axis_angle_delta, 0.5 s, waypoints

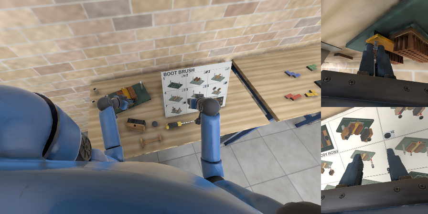R 541 -47 148, 60 22 -77, -34 94 0, 48. L 484 345 54, 64 -17 -75, 28 96 2, 9. Base. Head 17 59. Camera 94 19 769, 49 15 -86, 29 -96 0

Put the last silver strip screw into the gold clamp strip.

right position: 0.1 0.0 0.0
left position: 0.0 0.0 0.8; rotation: -0.14 0.98 -0.12 0.4; gripper: 0.0
base: 0.0 0.0 0.0
